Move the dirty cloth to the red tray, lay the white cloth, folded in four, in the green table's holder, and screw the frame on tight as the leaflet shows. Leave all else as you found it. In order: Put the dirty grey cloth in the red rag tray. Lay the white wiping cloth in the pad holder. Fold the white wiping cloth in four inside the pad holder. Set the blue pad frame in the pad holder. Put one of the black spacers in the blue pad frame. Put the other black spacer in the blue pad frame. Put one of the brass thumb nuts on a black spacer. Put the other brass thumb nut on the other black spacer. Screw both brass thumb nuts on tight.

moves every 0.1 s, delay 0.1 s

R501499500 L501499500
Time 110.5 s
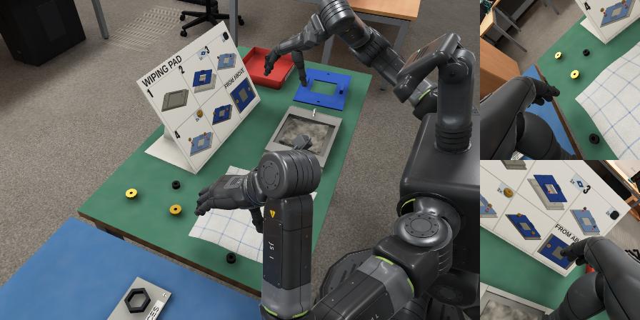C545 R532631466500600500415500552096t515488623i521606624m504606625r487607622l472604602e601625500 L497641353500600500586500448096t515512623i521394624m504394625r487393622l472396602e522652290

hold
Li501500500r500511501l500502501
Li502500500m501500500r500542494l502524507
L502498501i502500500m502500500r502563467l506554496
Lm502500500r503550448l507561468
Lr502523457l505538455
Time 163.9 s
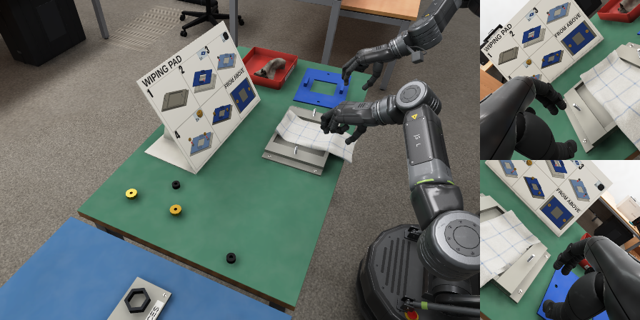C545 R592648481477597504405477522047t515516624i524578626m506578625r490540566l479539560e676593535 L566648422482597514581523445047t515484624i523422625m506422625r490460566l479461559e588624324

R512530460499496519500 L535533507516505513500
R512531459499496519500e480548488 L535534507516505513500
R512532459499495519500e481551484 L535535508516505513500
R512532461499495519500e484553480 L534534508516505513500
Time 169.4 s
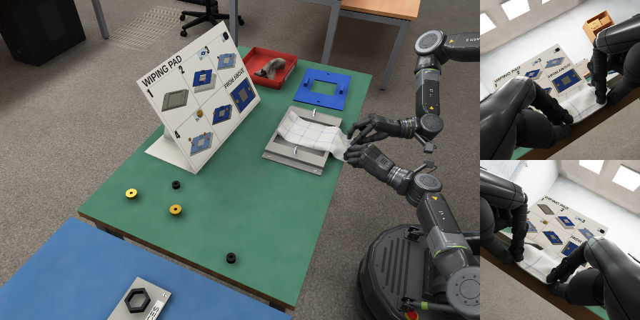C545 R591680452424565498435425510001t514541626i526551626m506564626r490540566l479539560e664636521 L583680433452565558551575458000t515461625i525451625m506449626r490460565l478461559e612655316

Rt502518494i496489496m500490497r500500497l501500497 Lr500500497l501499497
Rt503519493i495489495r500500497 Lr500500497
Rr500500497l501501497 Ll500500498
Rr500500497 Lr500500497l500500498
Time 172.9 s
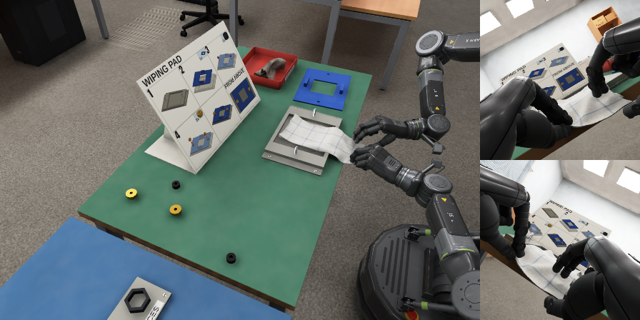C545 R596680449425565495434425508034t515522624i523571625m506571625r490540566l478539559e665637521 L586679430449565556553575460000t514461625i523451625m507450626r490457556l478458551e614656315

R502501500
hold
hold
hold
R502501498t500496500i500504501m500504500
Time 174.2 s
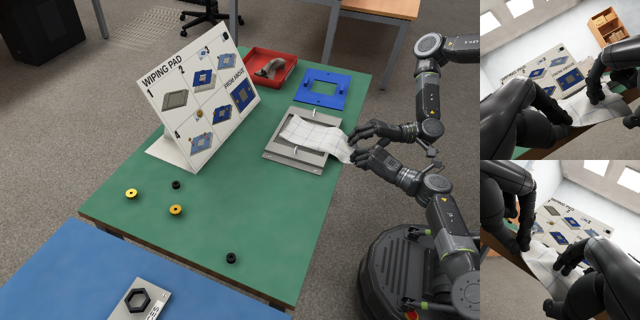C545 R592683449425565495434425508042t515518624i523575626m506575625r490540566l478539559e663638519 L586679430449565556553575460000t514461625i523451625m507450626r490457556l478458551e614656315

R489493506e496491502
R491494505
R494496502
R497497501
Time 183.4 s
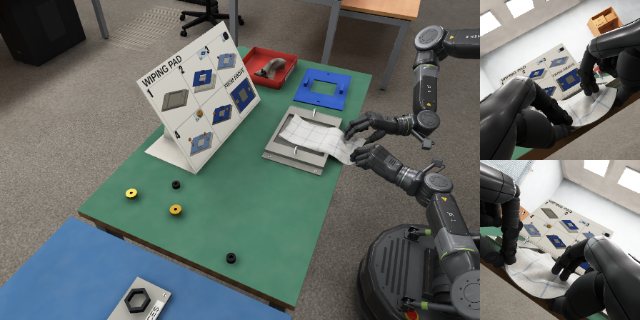C545 R588678451425565494434425507024t515527624i523567625m506566625r490540566l479539559e662633521 L586678430449565556553575460000t514461625i523451625m507450626r490457556l478458551e613656315

R502500500t500504500i500497500m500496500
R503500500t500504500i500497500m500496500
R503501500t500504500i500497500m500496500
R503501500t500504500i500497500m500496500
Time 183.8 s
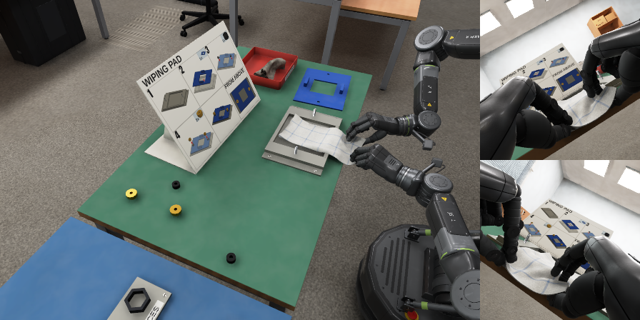C545 R589678451425565494434425507015t515532624i523563625m506561625r490540566l479539559e662633521 L586678430449565556553575460000t514461625i523451625m507450626r490457556l478458551e613656315

R503500500t500504500i500496500m500496500
R503500500t500504500m500495500
Rt500504500i500496500m500495500
Rt500504500i500496500m500495500
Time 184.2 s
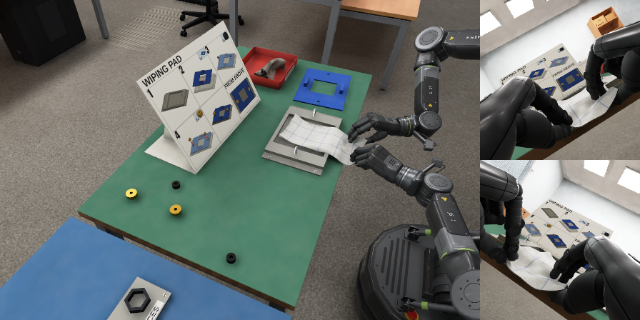C545 R590679451425565494434425507006t515537624i524559625m506555625r490540566l479539559e663634521 L586678430449565556553575460000t514461625i523451625m507450626r490457556l478458551e613656315

R501499500t500504500i500496500m500495500
Rt500505500i500496500m500494500
Rt500507500i500495500m500494499
Ri500495500m500494499
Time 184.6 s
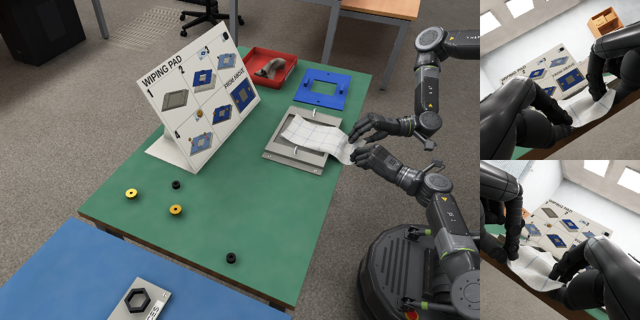C545 R590679451425565494434425507002t515537626i524556626m507552627r490540566l479539559e663634521 L586678430449565556553575460000t514461625i523451625m507450626r490457556l478458551e613656315

Rt500504498i500494499m500496498
Ri499493499
Rt500508498i499496499m499494497
Rt500515496i498495498m499492496r500500499l500500499
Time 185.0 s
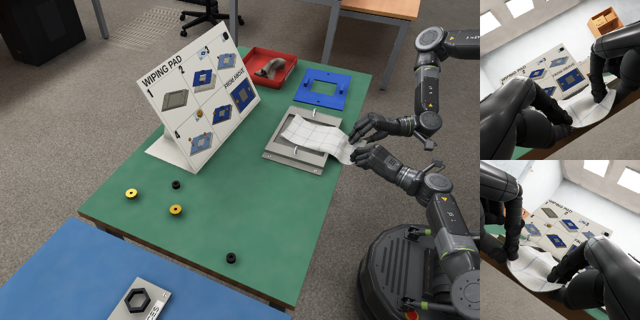C545 R590679451425565494434425507001t515535626i525552626m507551627r490540566l479539559e663634521 L586678430449565556553575460000t514461625i523451625m507450626r490457556l478458551e613656315

R500498500t501522493i498493497m498490495r500500497l500500497 L500498500
R501492499499501496500t501524492i497491496m498488494l501500497 L501490499498500497500
R501484499497501492500r500500497e496485504 L501481499497500493500
R500479499496501491500r500500497l501501498e496479506 L500475499496501490500
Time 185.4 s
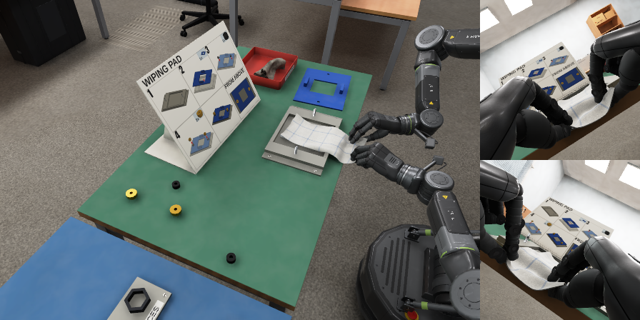C545 R591677451427568494431428509000t515538626i524552626m506551627r490540563l479539557e663633522 L587675430452568555555573459000t514461625i523451625m507450626r490457556l478458551e613655315

R497477501496501490500l501501498e496477506 L497474500495501489500
R493477503495501487500r500500497l500500498 L492473504495501488500
R489478506494501486500r500500497l500500498 L487474507494501486500
R489479506495501487500l500500498 L486476508494502487500
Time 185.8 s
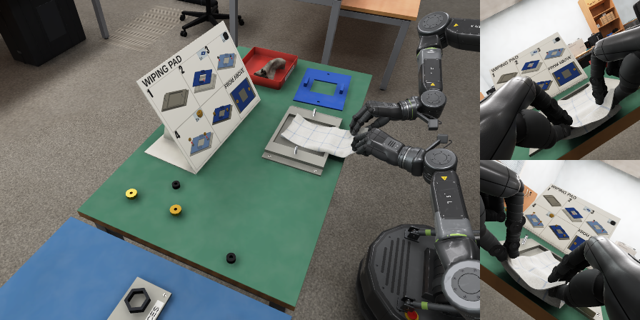C545 R589668451440579489420441515000t515538626i523552626m506551627r490540560l479540554e661623525 L584665430465579551566559454000t514460625i523451625m507450626r490457556l478458551e605648316

R491483505496501489500r500501497l500501498 L489480506495502489500
R496489503497500494500 L494488503
R500495501499500498500l500501499 L499495501499500498500
Rr500501499l500501499
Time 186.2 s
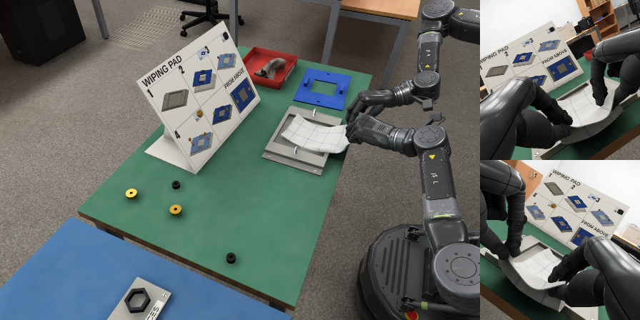C545 R586663453450585485414453518000t515538626i523552626m506551627r490541557l479541552e661614527 L580659432476585546572548450000t514460625i523451625m507450626r490457556l478458551e597640320

hold
Rr499501499
R499499501500500499500r499502499 L500498501500500499500
R495494505498501495500e499486501 L494493505498501495500
R489489509495502490500e499477502 L486487510495502490500
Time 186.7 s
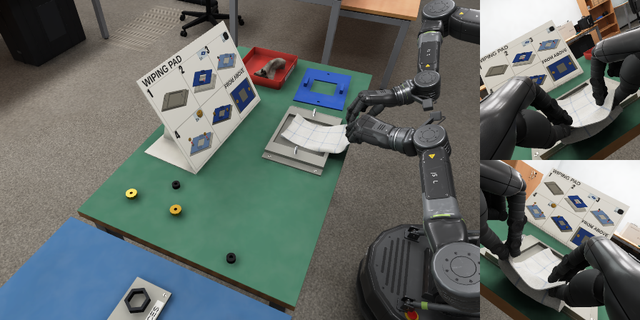C545 R586663453451586486413453518000t515538626i523552626m506551627r490542556l478542551e661614527 L580659432477586546572547449000t514460625i523451625m507450626r490457556l478458551e597640320

R482490513494502486500e498473501 L478487514493502486500
R478494514493501484500e496472499 L473491515492501484500
R475495513492501484500 L469493516493501484500e482477523
R474496513492501484500 L468494516493501484500
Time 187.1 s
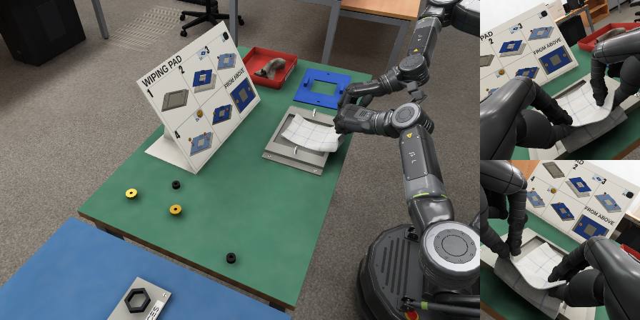C545 R579660458467592479407472523000t515538626i523552626m506551627r490543556l478542551e660603527 L572655438494592538578528444000t514460625i523451625m507450626r490457556l478458551e589631327

R475499513493501484500 L469498515493501485500
R476503513494502485500 L470504515493501485500
R476506513494502487500 L470507515494501486500
R477508512494501488500 L471510514494501488500
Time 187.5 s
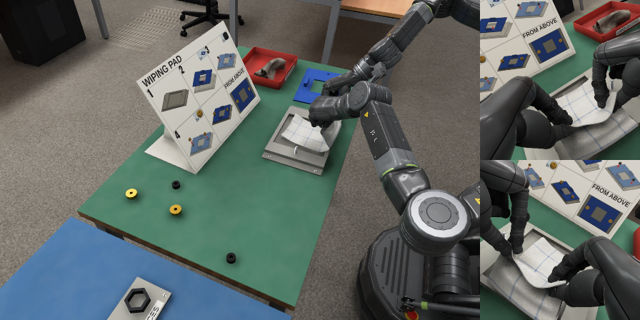C545 R568661463489595469404497527000t515538626i523552626m506551627r490543556l478542551e655595523 L559655444517594528581503441000t514460625i523451625m507450626r490457556l478458551e583624339

R479510511494501488500 L474513513494500489500
R481511509494501488500 L476515512494500489500
R485512507494500489500 L479516510495500489500
R486512507495500490500 L481517508495500490500
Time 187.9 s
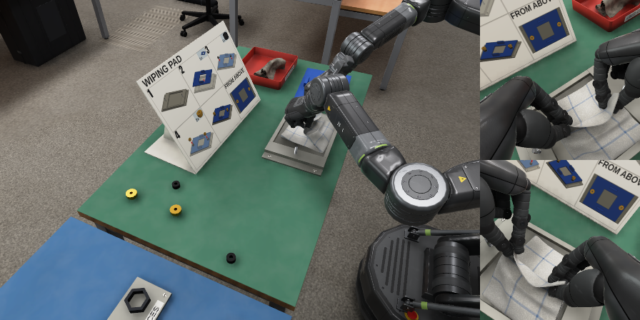C545 R559665468505592461405517528000t515538626i523552625m506551627r490543556l478542551e648597517 L548661450535592520579483441000t514460625i523451625m507450626r490457556l478458551e581623354

R487512507495500491500 L482517507495499491500
R488512506496500491500 L484517507495499491500
R488512505496500491500 L486516507496500492500
R490510504496500493500 L488514506496500494500
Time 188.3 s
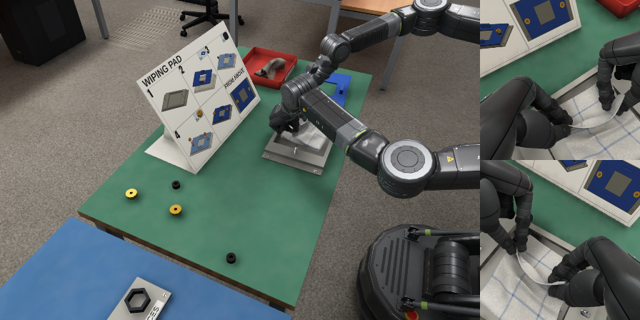C545 R553671471519587454409533526000t515538626i523552625m506551627r490543556l478542551e641605510 L540668453549586513575466443000t514460625i523451625m507450626r490457556l478458551e582622369

R495505502 L494508502497499496500
R499500501500500499500 L499502500499499499500
L501498498500500501500
hold
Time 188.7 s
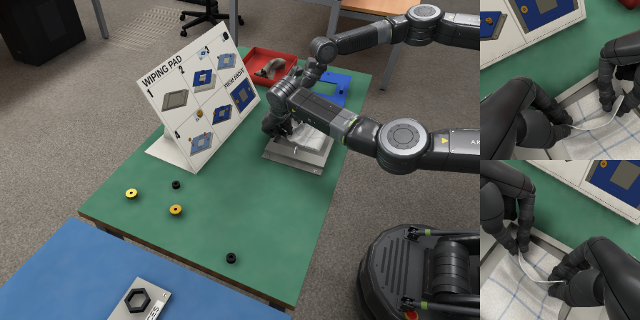C545 R550674472525583451412540524000t515538626i523552625m506551627r490543556l478542551e637609504 L537673455555583510572459445000t514460625i523451625m507450626r490457556l478458551e584620381

hold
L501500500
hold
hold
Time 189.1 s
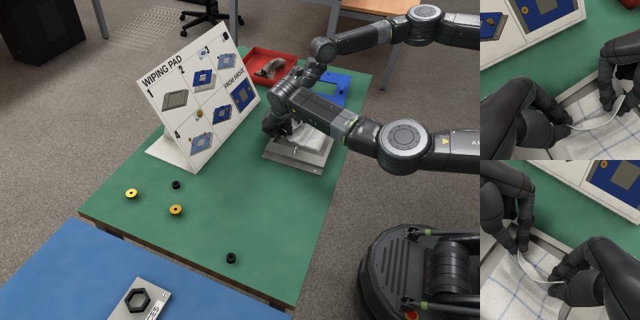C545 R550674472525584451412540524000t515538626i523552625m506551627r490543556l478542551e637609504 L537673455554583510573459444000t514460625i523451625m507450626r490457556l478458551e584620381

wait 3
Rt502521492m499489494 L501498499t503480493m499508495
R500498500t501512495i500499499m500497496r500499502l500499501 L500498500t502490496i500501499m499501497r500501502l500501501
R499498501t500496498i501511500m500510498r500498507l501498505 L500498500t501505499i501489501m500489499r500501503l501502505
R498498501t500487499i500516500m500516499r500499506l500499505 L500498500t501514499i501483501m500482499r500501506l500501505
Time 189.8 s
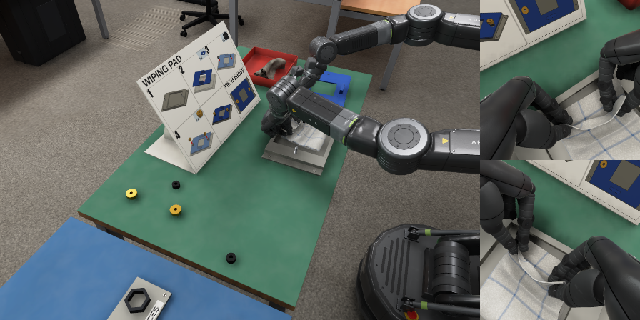C545 R550674472525584451412540524000t515539626i523552625m506551627r490543556l478541551e637609504 L536672455554583510573460444000t514460625i523450625m506449626r490458556l478458551e584620381

R498498501t499484500i500516500m500517500r500499504l500499504 L499497500t501517500i500481499m500482500r500501505l500501504
R497497501t500488500i500509500m500510500r500500502 L499496500t500512500i500488499m500490500
R496497501t500495500r500500502l500500502 L500496500r500500502l500500502
R495496502t500499500r500500502l501500502 L500496500t500501500r500500502l501500502
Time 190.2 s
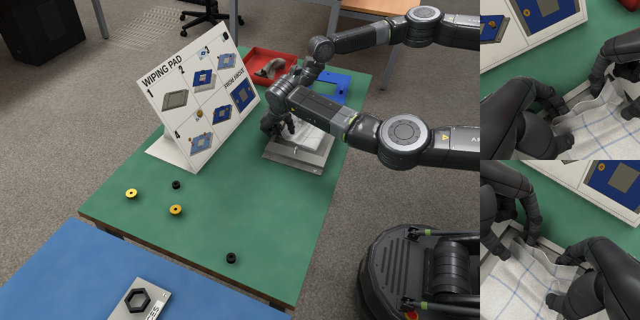C545 R549673473525584451412540524029t515525625i524569625m506569625r490541562l478540557e636609502 L535672455554583510573460444029t515475624i524432625m506430625r490459562l478460556e585619383

R494496502r500500502 L500496500r500500502
R494496503l501500501 L500495500r500500502
R494495503r500499501l500500501 L499493500r500500502l500500501
R494494503r500499501 L499492500
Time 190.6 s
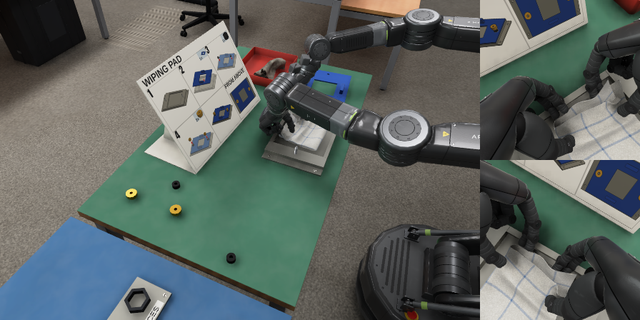C545 R546672474525583451412540524031t515524625i524570625m506569625r490541565l479539559e634610498 L535671456554583510573459444031t515476624i524431625m506430625r490459564l479460558e585618385

R495492502 L501492501l500501501
R496490501 L500491501
R496482502 L498484501
R497476502 L497478500
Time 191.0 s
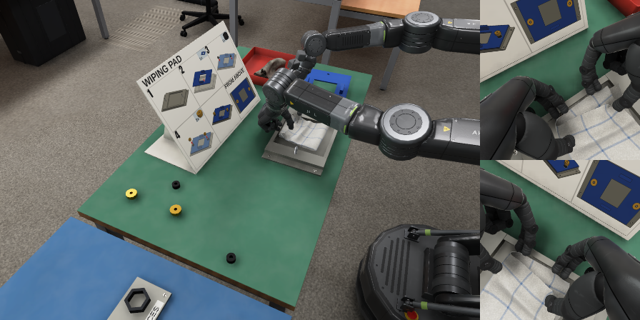C545 R543669475525584451412540524031t515524625i524570625m506569625r490540566l478539559e631610493 L534668456554583510573459444031t515476624i524431625m506430625r490459566l478461560e586615388

R504475504502500501500 L501476496500500502500
R511477504504500502500e511480525 L506476492499500503500
R515479505505500503500 L508479488499500504500
R521484504506499504500 L512484485499500507500e488502460
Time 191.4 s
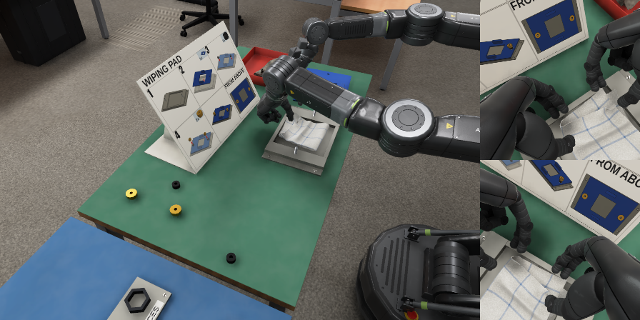C545 R543660477524585453411538525031t515524625i524570625m506569625r490540566l478539559e633603497 L533659455552585510574461445031t515476624i524430625m506430625r490459566l478461560e584612384

R526490506508498504500 L515491482498500509500
R529493506509498505500 L518494480498500510500
R529493505509498505500 L519494480499500511500
R535492506510498506500 L523493475498500513500
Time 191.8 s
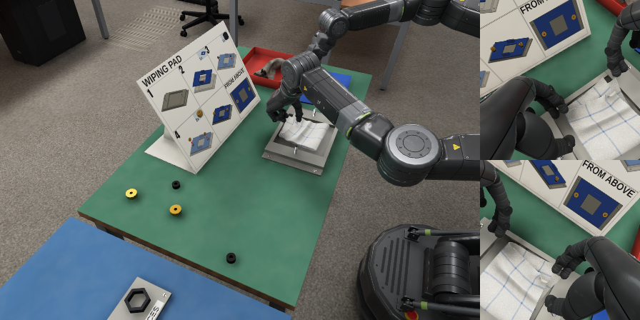C545 R553655480518592464408529527031t515524625i524570625m506569625r490540566l478539559e643594511 L538654448541591508578469446031t515476624i524430625m506430625r490459566l478461560e580613365

R544491507513498507500e534473526 L528492469497500515500
R551490509515498508500 L533491464496500517500
R553489509516497508500 L535491462496500518500
R548490508514497507500 L531491466497500516500e508493462
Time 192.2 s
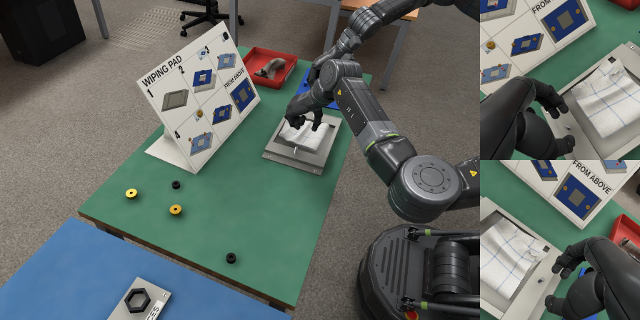C545 R570652484509598482405514529031t515524625i524570625m506570625r490540566l478539559e658584523 L548652435519598504584486447031t515476624i524430625m506430625r490459566l478461560e580614344

R537493506511498506500 L523494474497500512500
R523496503507499503500 L514495485498501507500
R510499502504499500500 L506499494
L501499498499500500500
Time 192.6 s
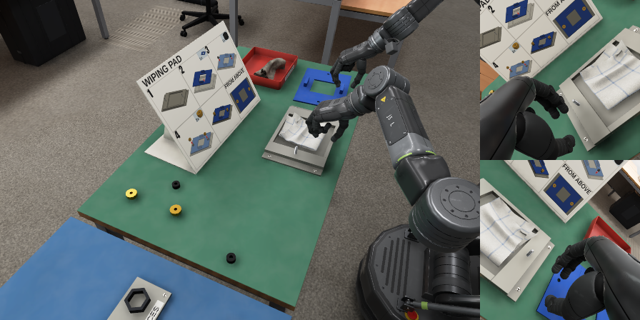C545 R586649487499600499404500528031t515524625i524570625m506570625r490540566l478539559e670579528 L558649424500600501585500448031t515476624i524430625m506430625r490459566l478461560e583612332

R500500500500500500500
R501499499
hold
hold
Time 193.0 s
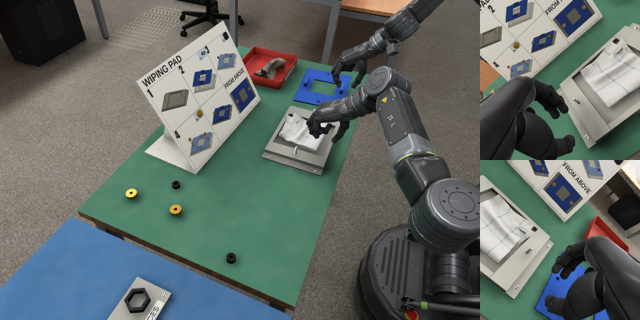C545 R586650487500600500404500527031t515524625i524570625m506570625r490540566l478539559e670579529 L558649423500600500585500448031t515476624i524430625m506430625r490459566l478461560e583612331

R491504494499501497500
R479510488498503493500
R467517481496505489500 L500500500
R458521476495506487500e447511463
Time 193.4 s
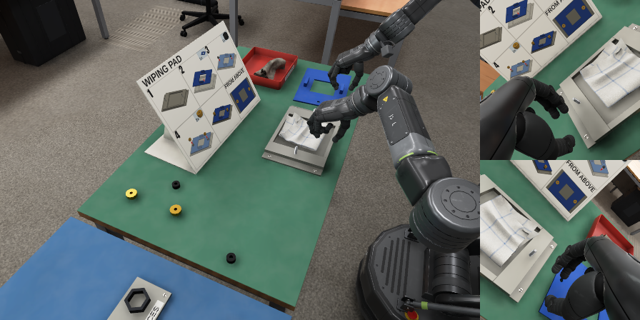C545 R582652485505600498404505529031t515524625i524570625m506570625r490540566l478539559e664580525 L558649423500600500585500448031t515476624i524430625m506430625r490459566l478461560e583612332

R455524473495507486500e444519455
R455525473495507486500e448527451
R465524478496505489500e460528456
R476525486497503493500e473527466
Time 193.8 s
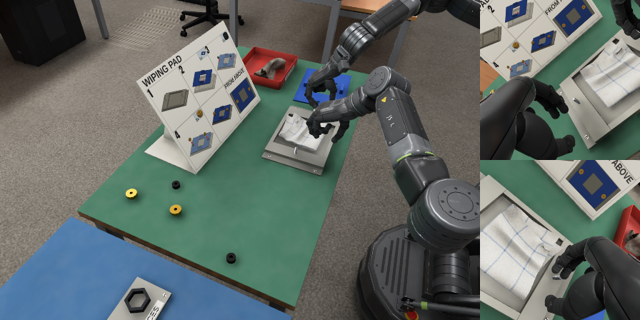C545 R564662474525596489411527537031t515524625i524570625m506570625r490540566l478539559e641587508 L557649423500600500585500448031t515476624i524430625m506430625r490459566l478461560e583612332

R488523495499502497500
R496519500500501500500
R499514502
R500509502
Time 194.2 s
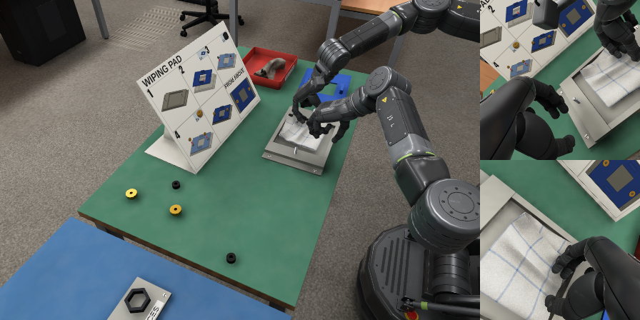C545 R557672470532594486415535539031t515524625i524570625m506570625r490540566l478539559e633597498 L558649423500600500585500448031t515476624i524430625m506430625r490459566l478461560e583612332

R500505502
R500501502
R498500502
R496500503m500501501
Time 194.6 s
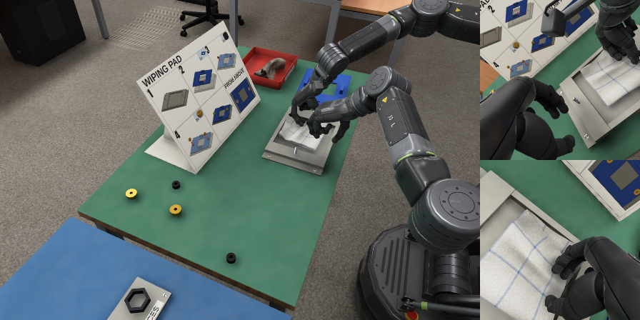C545 R556675470531594486414534539030t515524625i524569625m506569625r490540566l478539559e633599497 L558649423500600500585500448031t515476624i524430625m506430625r490459566l478461560e583612332

R495499504
R495499504
R496498504m500502501
R496497504
